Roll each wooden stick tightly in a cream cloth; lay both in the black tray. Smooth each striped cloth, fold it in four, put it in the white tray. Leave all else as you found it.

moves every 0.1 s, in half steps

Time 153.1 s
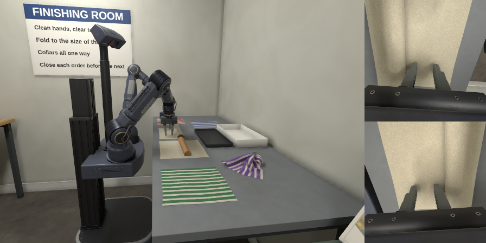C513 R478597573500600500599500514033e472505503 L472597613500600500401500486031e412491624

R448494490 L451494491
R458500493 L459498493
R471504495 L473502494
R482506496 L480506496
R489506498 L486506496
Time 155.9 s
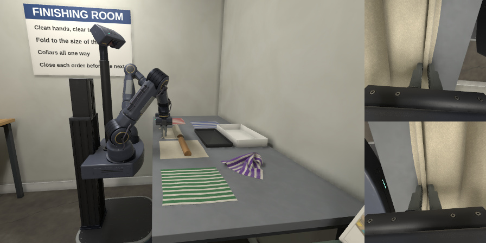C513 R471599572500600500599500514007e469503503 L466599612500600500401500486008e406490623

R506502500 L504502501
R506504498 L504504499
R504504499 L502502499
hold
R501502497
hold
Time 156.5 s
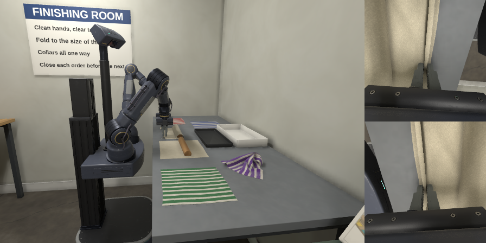C513 R472599572500600500599500514007e470503503 L466599612500600500401500486007e407490623

R499502498 L499504498
hold
R499504498
L497502499
hold
R499502498
hold
hold
hold
L499504498
R499504498
hold
L497502499
R499502498
hold
L497504499
hold
R499504498
L497502499
hold
R499502498
L497504499
hold
hold
R499504498 L497502499
hold
hold
R499502498 L497504499
hold
hold
R499504498
L497502499
hold
R499502498
L497504499
hold
hold
R499504498 L497502499
hold
hold
R499502498 L497504499
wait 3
R499504498 L497502499
hold
hold
R499502498 L497504499
hold
hold
R502494499 L502496499
R506486500 L507486502
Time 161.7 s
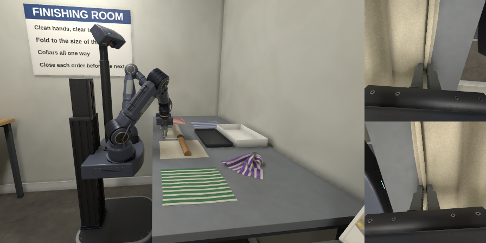C513 R472598572500600500599500514007e470503503 L467599612500600500401500486007e407490623

R511478501 L511478501
R513474502 L513474502500500500500
R518476502 L518476502
R522478501499500503500 L522478503499500503500
R528480501498500505500 L526480502500500506500
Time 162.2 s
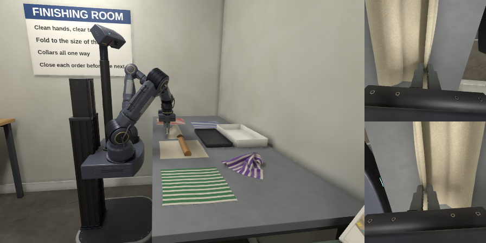C513 R476593573500600500599500514007e470503501 L471593613500600500401500486007e408490623

R530482502498500507500 L530482502500500506500
R533486504498500507500 L533486504498500507500
R531490504499500509500 L531490504499500509500
R533494504499500511500 L531494504499500511500
R532494502499500511500 L531494504498500513500
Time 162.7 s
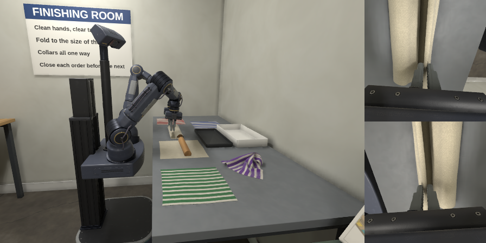C513 R486589574491600499599509514007e474507502 L480589614491600498401491486007e418492624

R530496502498500511500 L531496504498500513500
R527498504498500511500 L527498504498500511500
R524498502498500511500 L524498502499500511500
R523498500498500511500 L524500502499500511500
R522500501499500511500 L522500501499500511500
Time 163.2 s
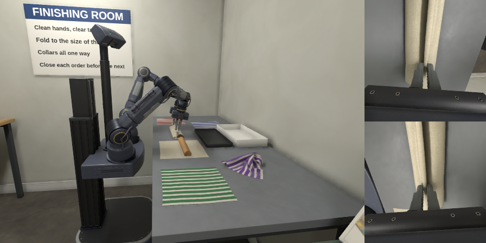C513 R494588575480598497597520514007e480513505 L488589615479598497403479486007e431495625

R520502502499500511500 L520500502499500511500
R518502502499500511500 L518500502498500511500
R517502501498500511500 L518502502498500511500
R515502501498500511500 L515502501499500511500
R515502501498500511500 L515504501499500511500
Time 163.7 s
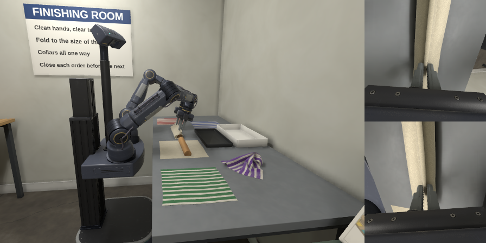C513 R499589576469595495594531513007e485519509 L494590616469595495406468487007e441500625

R513504500499500511500 L513504500499500511500
R513506500499500509500 L511504501499500511500
R511504501499500509500 L511504501499500509500
R506504500498500507500 L509506501498500507500
R506504500500500506500 L506504500500500506500
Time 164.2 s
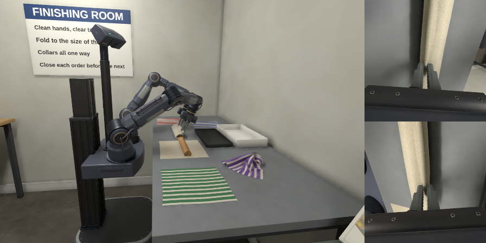C513 R503590577461592494591539513007e488525512 L497591616461592494409460487007e449505624

R506504500499500504500 L504502501499500504500
L502502499
hold
hold
hold
hold
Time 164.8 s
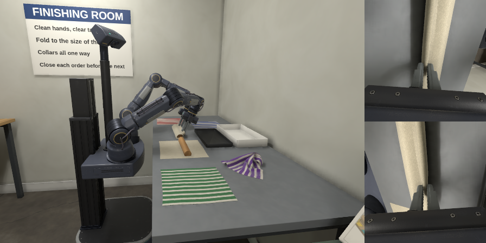C513 R504591577459591494590542513007e488526514 L498592617458591493410458487007e451506624

R499500498 L502498499
R502500499 L504498499
R506500498 L504500499
R506502498501500502500 L506500498
R506502500 L506500500
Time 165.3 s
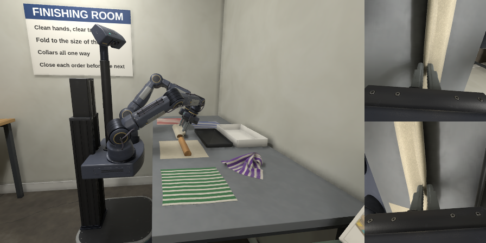C513 R505592577458591494590542513007e489527514 L500592617458591493410458487007e452507624

R506502500 L506500500502500499500
R504500499 L504500501
R501500497 L504500499
R501500497
L499498498
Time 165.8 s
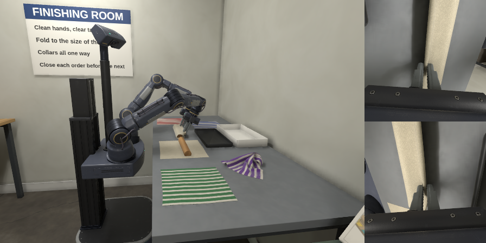C513 R506592577458591494590542513007e489528515 L501592617458591494410458487007e453507624

hold
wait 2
R500500500500500500505 L502500499500500500505
R502500499500500500513 L504500499500500500513
R504502501 L504502501
R506502500502500499518 L504502501500502500521
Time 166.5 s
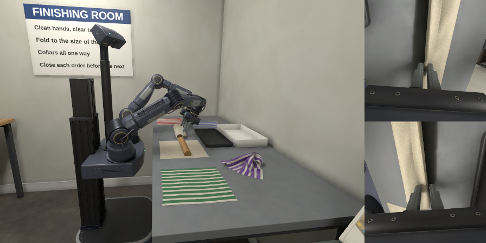C513 R507593577458590494590543513020e490529515 L502593617458591494410458487007e454508624

R506502500 L506502500
R506502498499500498506 L506502498500500500512
R504502499 L504502499
R503502501500500500500 L504502499
R502502499
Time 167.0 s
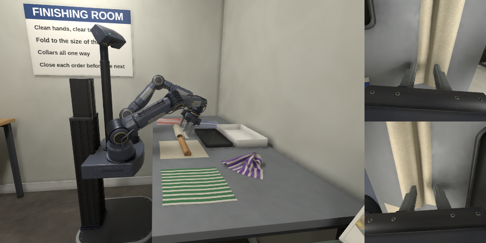C513 R509594578458591494590542513034e490530516 L504594617458591494410458487034e456509624

hold
L497498499
hold
hold
R506482494502500493500 L506482494502500493500
R513468487502500487500 L513468487502500487500
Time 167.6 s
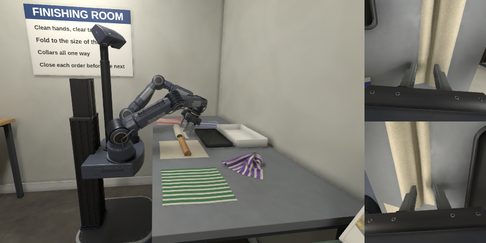C513 R510593577460591494590541513034e490529516 L504593617460591494410459487034e455509624

R515470476503500484500 L515470476503500484500
R518482466502500482500 L518482466502500482500
R522490446502500482500 L520490447502500482500
R524494426502500482500 L522494427502500482500
R526496409502500482500e486466416 L525496407502500482500
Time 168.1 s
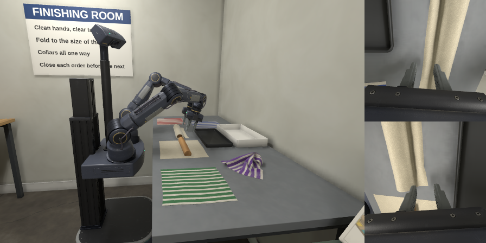C513 R515588565475597496596525514034e486519503 L510588605475597497404475487034e452504619

R525496399502500482500 L527498398502500482500
R523496395503500484500 L525498394502500482500
R524498397504500486500 L522498397501500485500
R524500397502500487500 L522500397502500487500
R520500402501500489500 L520502402502500489500
